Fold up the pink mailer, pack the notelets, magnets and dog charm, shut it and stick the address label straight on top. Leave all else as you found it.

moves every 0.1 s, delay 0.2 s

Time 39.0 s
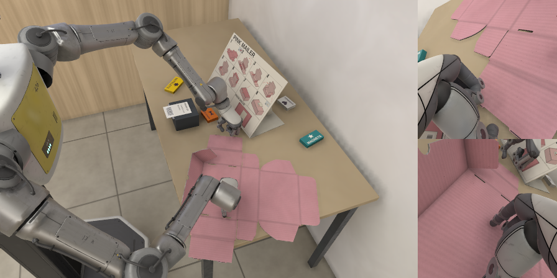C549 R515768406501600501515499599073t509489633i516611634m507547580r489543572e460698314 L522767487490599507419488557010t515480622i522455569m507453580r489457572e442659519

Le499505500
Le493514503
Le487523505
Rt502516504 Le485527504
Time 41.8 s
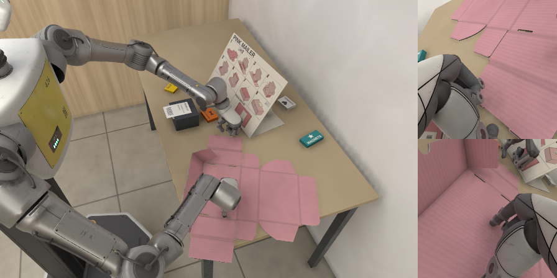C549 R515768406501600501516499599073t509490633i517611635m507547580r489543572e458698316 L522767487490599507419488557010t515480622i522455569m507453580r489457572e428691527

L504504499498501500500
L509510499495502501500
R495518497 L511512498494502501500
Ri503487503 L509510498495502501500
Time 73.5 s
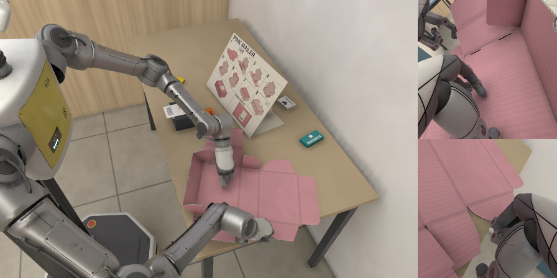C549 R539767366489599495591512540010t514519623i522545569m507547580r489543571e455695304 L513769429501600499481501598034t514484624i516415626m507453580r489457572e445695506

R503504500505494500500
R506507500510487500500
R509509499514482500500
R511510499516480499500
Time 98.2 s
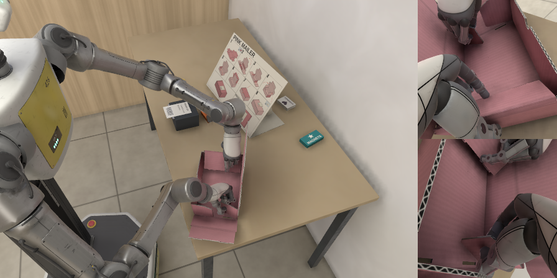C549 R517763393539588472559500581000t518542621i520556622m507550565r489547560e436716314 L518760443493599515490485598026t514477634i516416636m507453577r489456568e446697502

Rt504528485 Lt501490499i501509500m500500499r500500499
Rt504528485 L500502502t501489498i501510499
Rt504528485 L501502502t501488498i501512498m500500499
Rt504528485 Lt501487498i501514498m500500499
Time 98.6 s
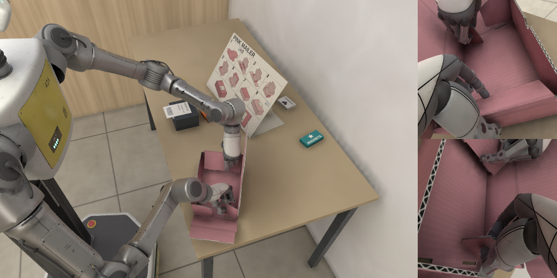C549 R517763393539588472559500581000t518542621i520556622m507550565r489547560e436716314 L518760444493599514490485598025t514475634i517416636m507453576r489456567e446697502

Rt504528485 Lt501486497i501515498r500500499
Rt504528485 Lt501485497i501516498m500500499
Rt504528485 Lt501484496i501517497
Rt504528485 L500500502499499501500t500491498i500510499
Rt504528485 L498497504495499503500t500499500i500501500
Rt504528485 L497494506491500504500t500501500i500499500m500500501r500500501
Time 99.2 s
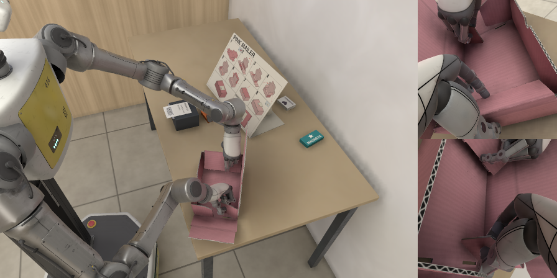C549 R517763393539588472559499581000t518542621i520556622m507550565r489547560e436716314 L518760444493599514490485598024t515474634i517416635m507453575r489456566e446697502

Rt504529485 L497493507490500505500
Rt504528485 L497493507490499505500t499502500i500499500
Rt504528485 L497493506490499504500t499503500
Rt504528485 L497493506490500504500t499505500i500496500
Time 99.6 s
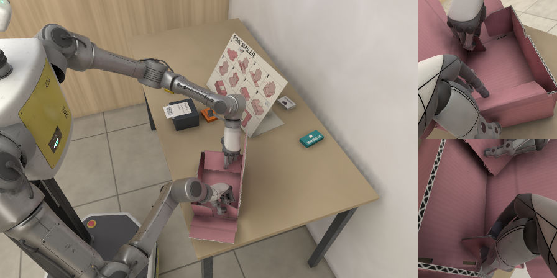C549 R517763393539588472559500581000t518542621i520556622m507550565r489547560e436716314 L516757446487599502490496599025t514475634i517413636m507452576r489456567e445696504

Rt504528485 L497493506490500505500t498512500i500492500m500500502r500501502
Rt504528485 L498495505492500504500t498514500i500488499m500500503r500501503
Rt504528485 L497498504t498515500i500485499m500500503
Rt504529485 L495500503t498513500m500500502r500500502
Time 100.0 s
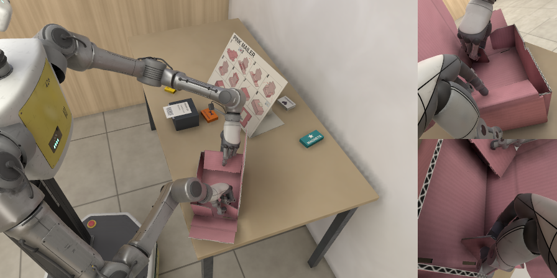C549 R517763393539588472559500581000t518542621i520556622m507550565r489547560e436716314 L515754448481597488489510599037t513483634i517407636m507453577r489456568e444696506

Rt504529485 L494500503t498512500i500492500m500500502
Rt504528485 L491500503500496501500t498511500i500494500r500500501
Rt504528485 L487501504500487501500t499511499i500495499
Rt504528485 L484501504500479500500t499508499
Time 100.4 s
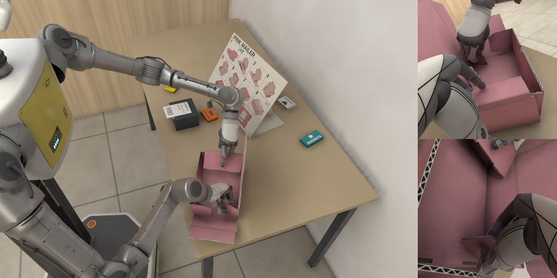C549 R517763393539588472559500581000t518542621i520556622m507550565r489547560e436716314 L512754450481597486489512599062t510500634i517392635m507453580r489457571e442697508

Rt504529485 L481501502500474500500
Rt504528485 L483501500500474500500
Rt504528485 L488501498500478500500i500496499
Rt504528485 L491501497500483500500
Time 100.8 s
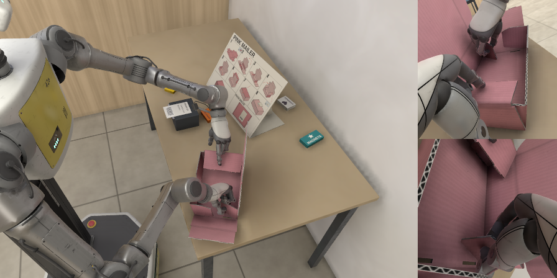C549 R517763393539588472559500581000t518542621i520556622m507550565r489547560e436716314 L505754451485597481458511590072t509510633i517391635m507453580r489457571e427702517

Rt504528485 L492502497500485500500i499496499
Rt504528485 L494502496501485499500
Rt504528485 L496501495502485498500
Rt504528485 L498500493503485497500i499501500
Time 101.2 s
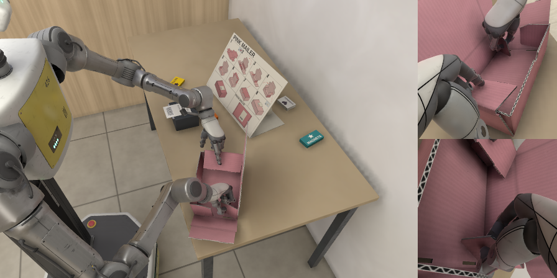C549 R517763393539588472559500581000t518542621i520556622m507550565r489547560e436716314 L502754450491597477436512576075t509510633i517386634m507453580r489457571e414708520

Rt504528485 L499501492504485497500
Rt504528485 L500501493504485497500i499502500
Rt504528485 L501501493504486497500
Rt504528485 L503501492505487498500i499501501
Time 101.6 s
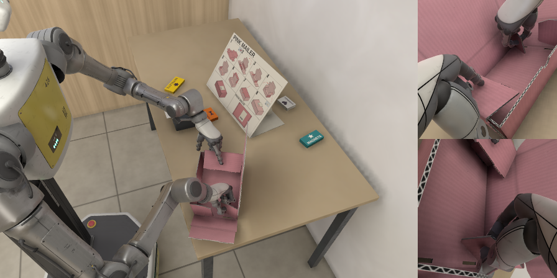C549 R517763393539588472559500581000t518542621i520556622m507550565r489547560e436716314 L501754447500598480421512560075t509510633i517386634m507453580r489457571e406715515

Rt504528485 L504501492505487498500i499501501
Rt504528485 L504501492505486498500
Rt504528485 L503501492505487498500
Rt504528485 L504501491505487498500
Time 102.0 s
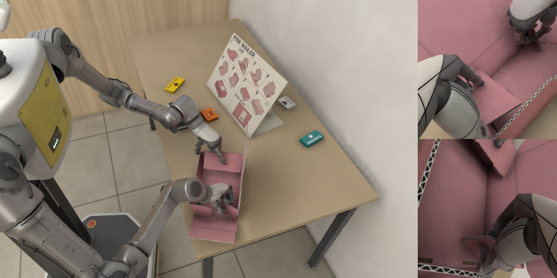C549 R517763393539588472559500581000t518542621i520556622m507550565r489547560e436716314 L502754445507599487411512543074t509510633i516387634m507453580r489457571e401722505

Rt504528485 L504501490505487498500i499501500
Rt504528485 L505501492504490498500
Rt504528485 L508501495
Rt504528485 L510501497501499500500t500498501
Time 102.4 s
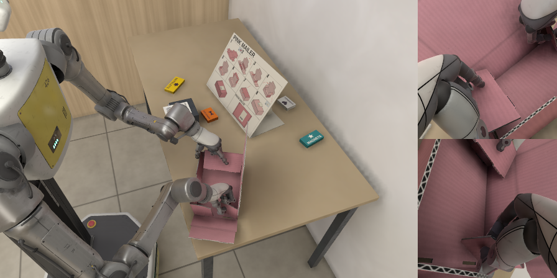C549 R517763393539588472559500581000t518542621i520556622m507550565r489547560e436716314 L504754441512599495404513526074t509511633i516389635m507453580r489457571e399728492

Rt504528485 L510501499i500499500
Rt504528485 L508502499500500501500i500499499
Rt504528485 L506505498501502503500t500497501
Rt504528485 L504507498502502506500t501495502i501501500
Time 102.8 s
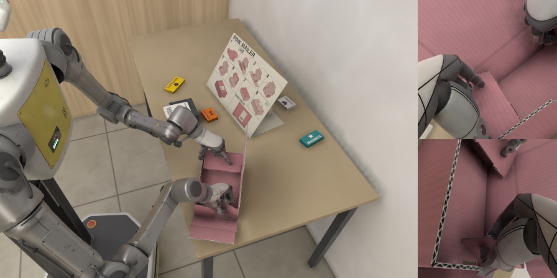C549 R517763393539588472559500581000t518542621i520556622m507550565r489547560e436716314 L507754440512599496404513524076t508512632i516388634m507453580r489457571e402729488

Rt504528485 L503508500502499509500
Rt504528485 L503508501502496510500t501491503i501498499
Rt504528485 L503508502502495509500t501490503i500497499
Rt504528485 L504508502501495508500t501488504
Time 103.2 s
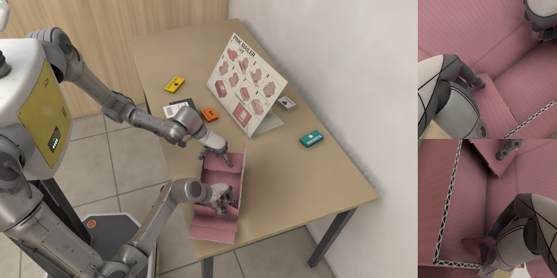C549 R517763393539588472559499581000t518542621i520556622m507550565r489547560e436716314 L508756440503600499403503523078t508516631i517391635m507453580r489457571e407728488

Rt504528485 L504508503501495507500t502487504i499496498
Rt504528485 L503507503501495506500t502486504i499496498
Rt504528485 L503508504501494506500t502485505
Rt504528485 L503509505500494505500t502485504i498495498r501499501
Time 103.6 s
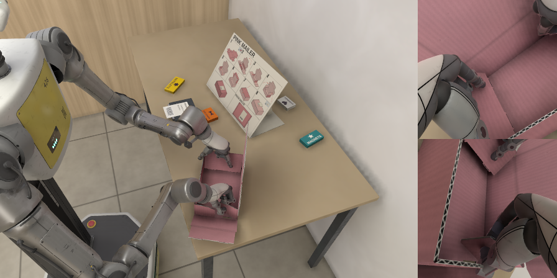C549 R517763393539588472559499581000t518542621i520556622m507550565r489547560e436716314 L508757441493600501402493516078t508515631i517390635m507453580r489457571e412727485

Rt504528485 L503509505t502485504
Rt504528485 Lt502483505i497494498
Rt504528485 Lr501499501
Rt504528485 Li497495498
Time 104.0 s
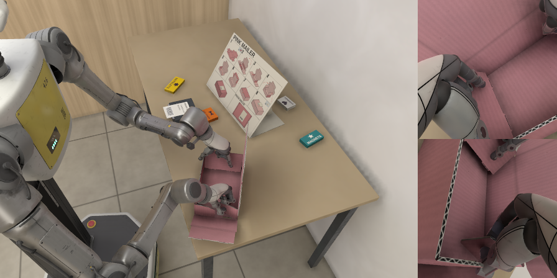C549 R517763392539588472559499581000t518542621i520556622m507550565r489547560e436716314 L508757441490600502401490512076t508514632i518389635m507453580r489457571e414727483

Rt504528485
Rt504528485 Lr500500501
Rt504528485 L503510504500499502500t503482505i497499499
Rt504528485 L502510503501502501500i497500499
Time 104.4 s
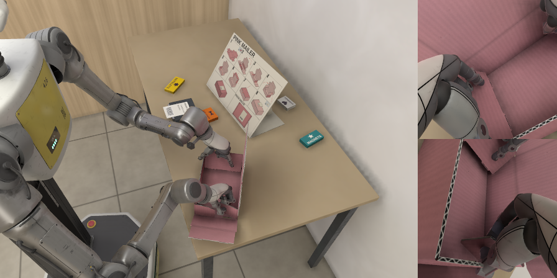C549 R517763393539588472559499581000t518542621i520556622m507550565r489547560e436716314 L508757441490599502401490512079t508514632i517385633m507453580r490456571e414726483

Rt504528485 L501511502502505501500t503481505
Rt504528485 L500511500503507501500i497500500
Rt504528485 L499512499503508500500t503481505
Rt504528485 L499512500503508499500
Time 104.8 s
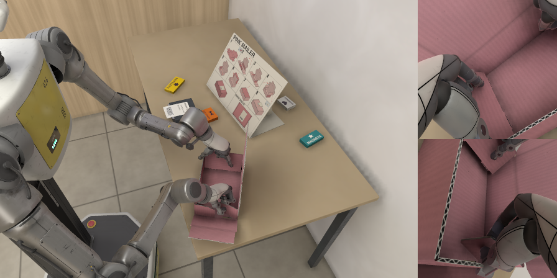C549 R517763393539588472559499581000t518542621i520556622m507550565r489547560e436716314 L508757441490599507402489516076t508513632i515388634m507453580r490457572e415726484

Rt504528485 L500511500503508499500i500501500
Rt504529485 L499506498503508498500r499500500
Rt504529485 L498504497503507499500t501494501i501502501
Rt504529485 Lt500497500i501502501
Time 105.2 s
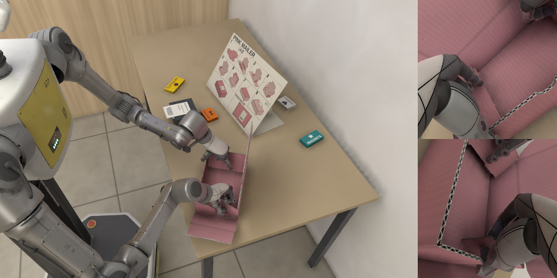C549 R517763393539588472559500581000t518542621i520556622m507550565r489547560e436716314 L507760441493599513404489527066t510502635i514386633m507453580r490456572e415726486

Rt504529485 Lt500501500i502502501r500500499
Rt504529485 L501501500500500500500t499503499
Rt504529485 L500500500t500504499i501501500
Rt504529485 Lt499504499
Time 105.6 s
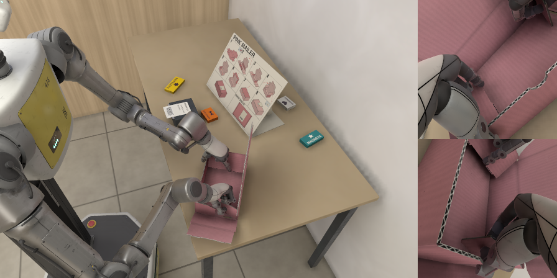C549 R517763393539588472559500581000t518542621i520556622m507550565r489547560e436716314 L507760440494599516406489531065t510501635i516388634m507453580r489457572e415725487

Rt504529485 Lt499504499i500501500
Rt504529485 Lt500504499i500502501
Rt504529485 Li500504501
Rt504529485 Lt500502499i500505501
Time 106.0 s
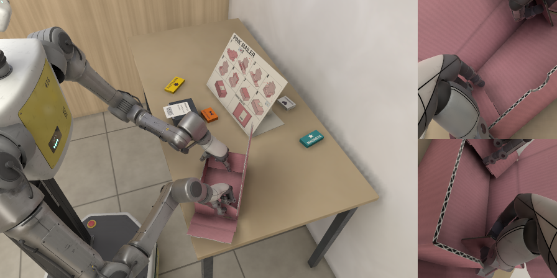C549 R517763393539588472559500581000t518542621i520556622m507550565r489547560e436716314 L507760440494599516406490531070t509507634i517388634m507453580r489457571e414725487

Rt504529485 Li500505501
Rt504529485 Lt500501499i500504501
Rt504529485 Li499505501
Rt504529485 Li499505501
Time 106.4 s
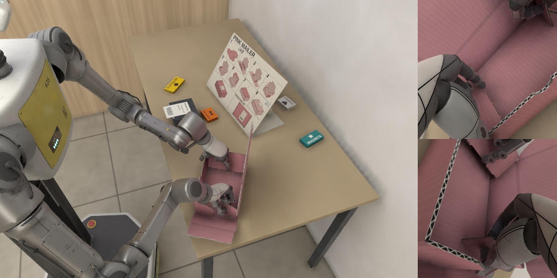C549 R517763393539588472559500581000t518542621i520556622m507550565r489547560e436716314 L507760440494599516406490531070t509509633i517392635m507453580r489457571e414725487

Rt504529485 Li499505501
Rt504529485 Lt500501500
Rt504529485 Li500504501
Rt504529485
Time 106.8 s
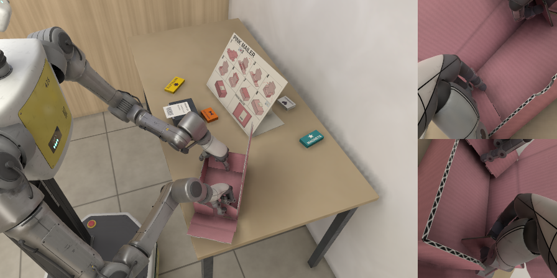C549 R517763393539588472559500581000t518542621i520556622m507550565r489547560e436716314 L507760440494599516406490531068t509509632i517397636m507453580r489457571e414725487

Rt504529485
Rt504529485
Rt504529485
Rt504529485 Li499501500
Rt504529485
Rt504529485 Li499500500
Rt504529485
Rt504529485
Rt504529485
Rt504529485 Lt501496501i500501500
Rt504529485 L503499502498499500500t501489502i500503500m500500499
Rt504529485 L505498504496498501500t501481503i500510501m500500497r500500497
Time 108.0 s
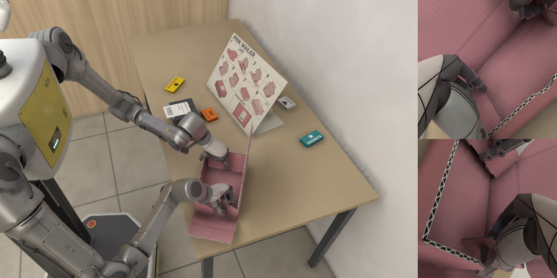C549 R517763393539588472559500581000t518542621i520556622m507550565r489547560e436716314 L507760440494599516406489531068t509510632i516398637m507453580r489457571e414725487

Rt504529485 L507498506495497502500t500477502i500516501m500500496
Rt504529485 L507497507494496502500t500488501i500508501r500500497
Rt504529485 L507497507494496502500t499496500i499501499m500500497r500500497
Rt504529485 L507498507494497502500t499501500i499495499m500500497r501500497
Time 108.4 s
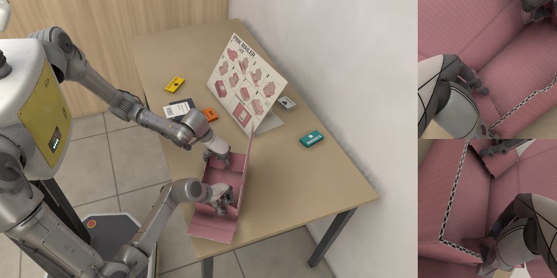C549 R517763393539588472559500581000t518542621i520556622m507550565r489547560e436716314 L509759442492599509405490529045t511492635i517410638m507453577r489457568e415725487

Rt504529485 L504500513493508503500t499503499i499493498m500500497r501499497
Rt504528485 L499502520492521503500t499502499m500500497r501499497
Rt504528485 L496503523491526505500t499507499i499490499m500501504r500500504
Rt504528485 L495505523491525506500t498510499i499488499m500500507r500500506
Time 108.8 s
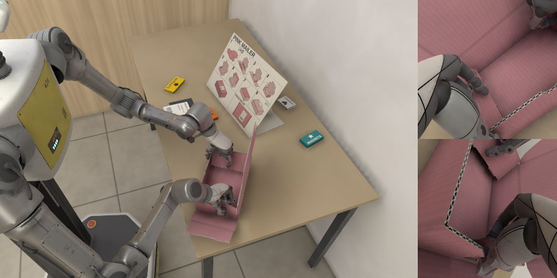C549 R517763393539588473559499581000t518542621i520556622m507550565r489547560e436716314 L510758444490599501408490538048t511494635i517406636m507452573r489456565e416723490

Rt504528485 L497506520493521507500i500489499r500500506
Rt504528485 L499508514496511506500i499494499r501499506
Rt504528485 Lm500500501r501500506
Rt504528485 Li499502500
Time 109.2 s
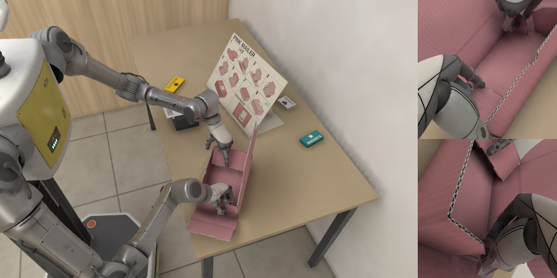C549 R517763393539588473558499581000t518542621i520556622m507550565r489547560e436716314 L509757450485599497428492569066t510503634i517389635m507453579r488456570e420715504

R501501501500500500500t504528485 L501501501500500500500i500503501
Rt504528485 Li500505501r501499504
Rt504528485 L501502500i499506501
Rt504528485 Li499505501r501500500
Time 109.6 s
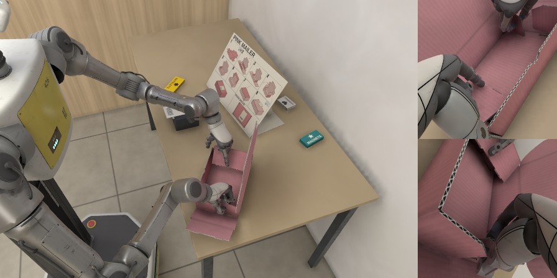C549 R517763394540588473558499582000t518542622i520556623m507550566r489547560e436716314 L509756450487599497430493571067t510504634i517389634m507453580r489457574e420715506

Rt504528485 Li499505501
Rt504528485 L498502501500500502500i499505501r500500499
Rt504528485 L497506506498506506500i500505501
Rt504528485 L496509512496514510500i500505501r500500498
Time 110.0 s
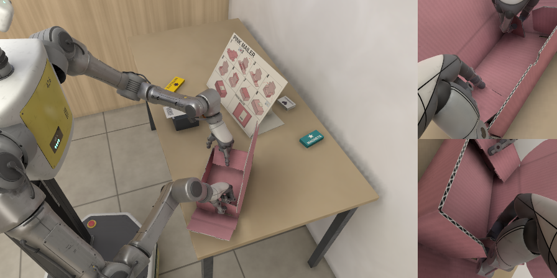C549 R517763394540588473558499582000t518543622i520556623m507550566r489547560e436716314 L509756450486599497430493571065t510504634i516392635m507453580r490457574e420714506

Rt504528485 L501510513497521509500r500500499
R501502499t504528485 L506511511499524506500
Rt504528485 L506510508500516504500i500505501r499500502
Rt504528485 L502509505500506504500
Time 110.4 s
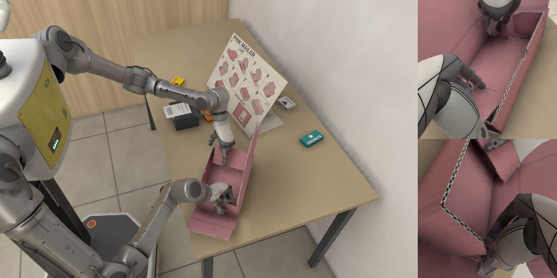C549 R517763394540588474558498582000t518543622i520556623m507550566r489547560e435716314 L509756452479598498450491586065t510504634i516394635m507453580r490457569e428709508

Rt504528485
Rt504528485 Lr500500504
Rt504528485 Lr500500505
R502502500t504528485 Lt501497500i500506500r500499504
R504502502t504528485 Lt501493500i500508500r500499503
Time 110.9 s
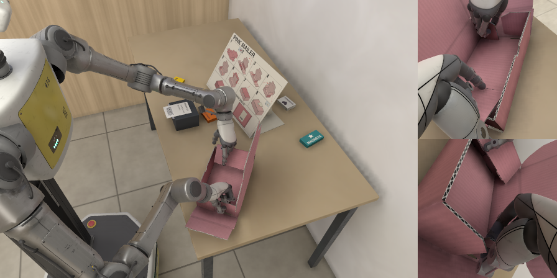C549 R517763394540588474558499582000t518543622i520556623m507550566r489547560e436716314 L511756453478598500460491591064t510504634i516394635m507453580r489457568e433705507

R505503504t504528485 Lt502491500i500511500
R506503505t504528485 Lt502490500i500503501
R505504504t504528485 L499508504501501503500t502490500i500502501
R503506502t504528484 L500506504502503501500t502489500
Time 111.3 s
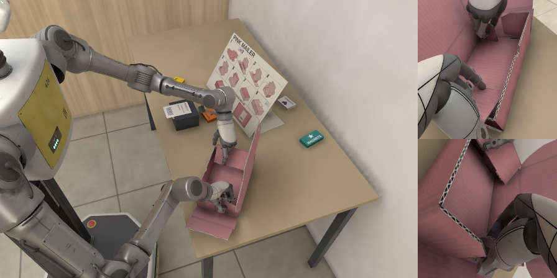C549 R518763395540588473558499582000t518543622i520556623m507550566r489547560e436716315 L511757453478598500459491591056t511497634i516397635m507453580r489457568e433705507

R501509500t504528484 L502505504502504500500t502489500
R501511500t504528484 L503504504502505500500t502490500i500502500
R501512500t504528485 L505503503502505500500t500501500i500503500
Rt504529485 L507503502502505500500t500492499i500517502m500500499r500500501
